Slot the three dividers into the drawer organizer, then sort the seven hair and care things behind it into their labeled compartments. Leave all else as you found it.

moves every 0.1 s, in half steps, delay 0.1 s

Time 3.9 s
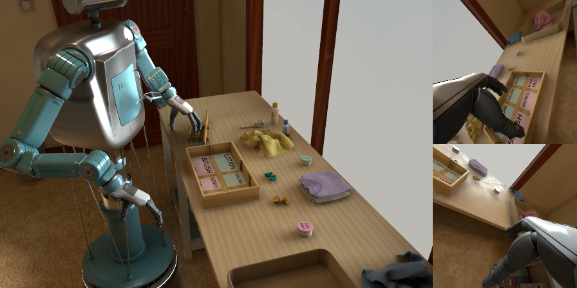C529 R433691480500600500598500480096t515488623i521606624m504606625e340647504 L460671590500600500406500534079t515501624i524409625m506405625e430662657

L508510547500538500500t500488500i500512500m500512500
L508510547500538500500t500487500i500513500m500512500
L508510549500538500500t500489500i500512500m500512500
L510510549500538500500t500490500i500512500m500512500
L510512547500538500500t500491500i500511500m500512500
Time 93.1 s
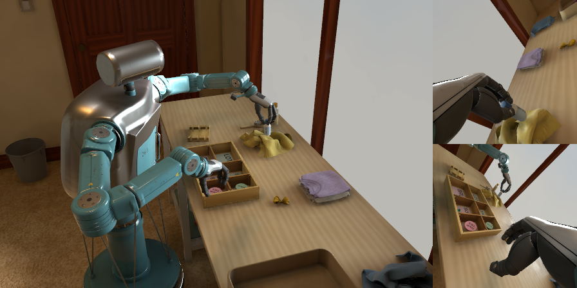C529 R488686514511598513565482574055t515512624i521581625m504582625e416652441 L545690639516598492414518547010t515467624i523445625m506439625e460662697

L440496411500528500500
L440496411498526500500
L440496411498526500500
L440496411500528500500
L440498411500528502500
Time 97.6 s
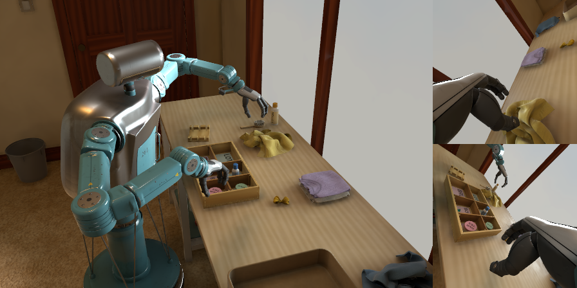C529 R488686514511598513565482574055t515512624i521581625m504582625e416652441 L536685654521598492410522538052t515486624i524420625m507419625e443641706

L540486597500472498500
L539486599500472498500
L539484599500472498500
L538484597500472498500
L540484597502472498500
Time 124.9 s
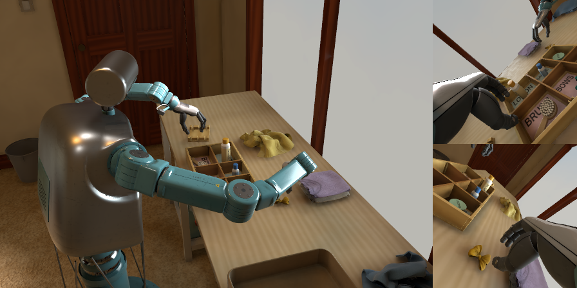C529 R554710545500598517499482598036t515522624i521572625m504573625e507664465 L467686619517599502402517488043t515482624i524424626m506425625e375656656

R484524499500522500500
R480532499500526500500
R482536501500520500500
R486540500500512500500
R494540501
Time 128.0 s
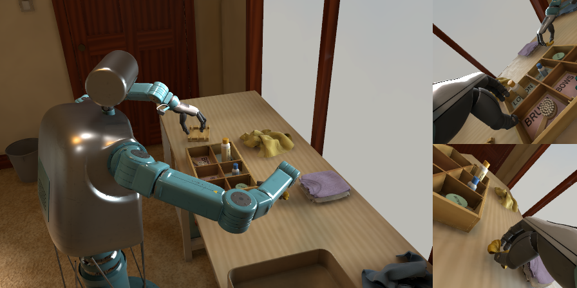C529 R548716546503598517518483597015t516531624i521561625m504561625e504665456 L467686619517599502402517488043t515482624i524424626m506425625e375656656

R414464545500496500500t501508498e504480499
R403482551500496500500t501510498i499495499m500496499e505488507
R399486553500496502500t501511497m500496498e507496517
R399490553500496502500e507504527
R401490553500496502500i500493498m500494498e508506533
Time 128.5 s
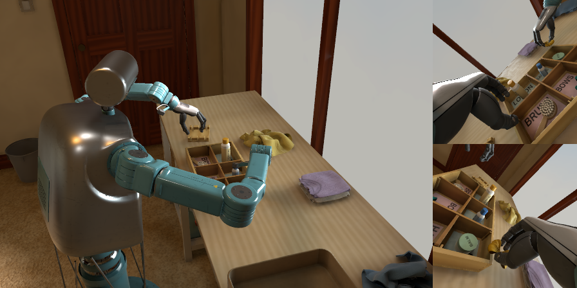C529 R526706558503599517515483597015t516531624i521562625m504561625e506661457 L467686619517599502402517488043t515482624i524424626m506425625e375656656

R399490553500496502500
R399490553500496500500
R401488553500496500500
R403492551
R414510545500498502500
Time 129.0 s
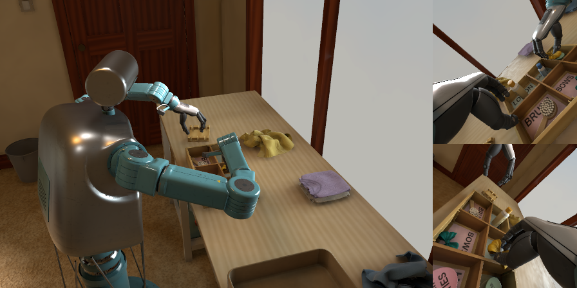C529 R500703573503599517512483598014t516531624i521561625m504560625e508664469 L467686619517599502402517488043t515482624i524424626m506425625e375656656

R429532536500496502500
R455552524t500510498i500495499m500496499
R478564512t500508498i500496499e486534512
R492568503e488532500
R500562500e487530496
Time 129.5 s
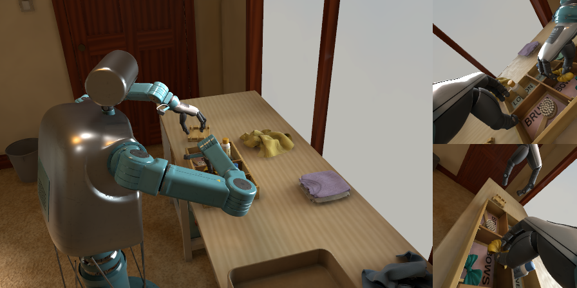C529 R484712581501599517510483598015t516531624i521561625m504560626e506672480 L467686619517599502402517488043t515482624i524424626m506425625e375656656

R502546500e489524496 L500500500
R500528500t500506499i500497499m500497499e493514497
R500514498500500498500t500502500i500499500m500499500
Rt500499500i500501500m500501500
Rt500498500i500501500
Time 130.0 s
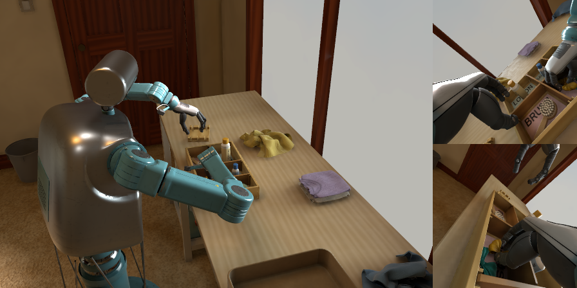C529 R484723581502599517510483598016t516531625i521561625m504561626e503677480 L467686619517599502402517488043t515482624i524424626m506425625e375656656

Rt500498500i500502500m500502499
Rt500497500i500502500m500502499
Rt500494500i500506500m500507500
Rt500496500i500506500m500507500
Rt500498500i500504500m500505500
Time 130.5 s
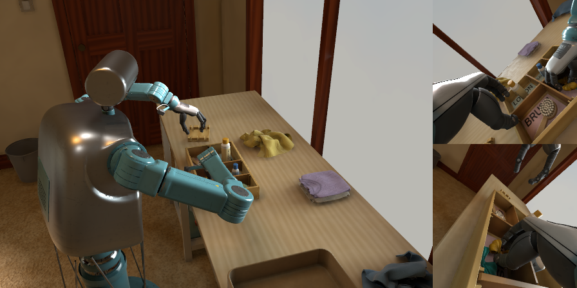C529 R484723581502599517510483598023t515527625i521565625m504564626e503677479 L467686619517599502402517488043t515482624i524424626m506425625e375656656

Rm500501500
hold
Rm500499500
hold
hold
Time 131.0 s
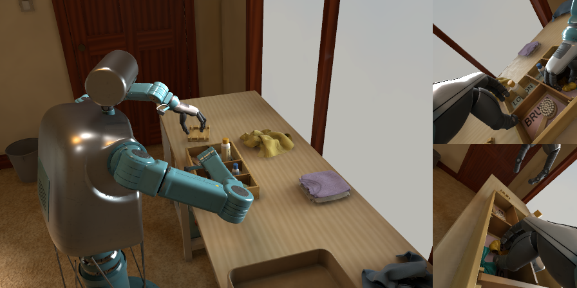C529 R484723581502599517510483598029t515525625i521569625m504568626e503677479 L467686619517599502402517488043t515482624i524424626m506425625e375656656

R500476502
R500446500t500498500i501502500m500503500
R497416496t500492500i501507500m500508500
R494400491t500487500i500513500m500513500
R485398472t500483500i500516500m500516500e520444487
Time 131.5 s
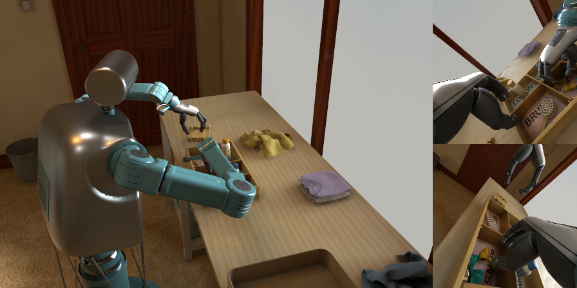C529 R483709580502598517510483598037t515521625i521573625m504573626e505672480 L467686619517599502402517488043t515482624i524424626m506425625e375656656

R478408451t500486500i500514500m500514500e516446473
R475424445e511456468
R476442453e508466472
R485462468
R491480483
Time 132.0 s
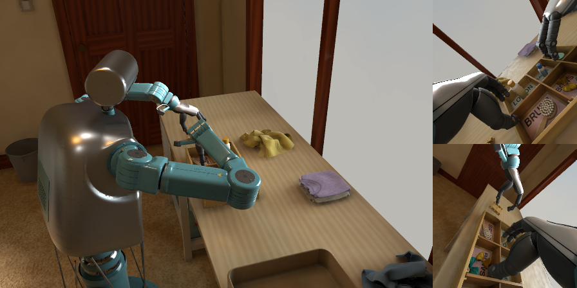C529 R478689569502598517510482598069t515505625i521589626m504589626e509660474 L467686619517599502402517488043t515482624i524424626m506425625e375656656

R497492492
hold
hold
hold
hold
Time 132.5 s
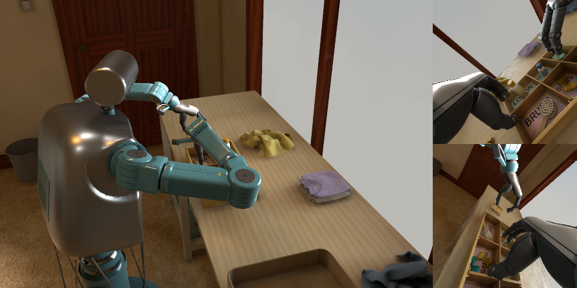C529 R477687567502599517510483598070t515504625i521589626m504589626e509658473 L467686619517599502402517488043t515482624i524424626m506425625e375656656

hold
hold
hold
hold
hold
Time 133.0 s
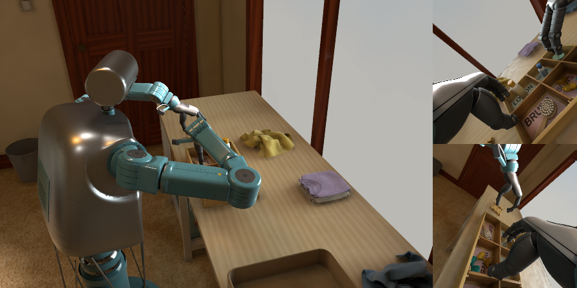C529 R477687567502599517510483598070t515504625i521589626m504589626e509658473 L467686619517599502402517488043t515482624i524424626m506425625e375656656

done
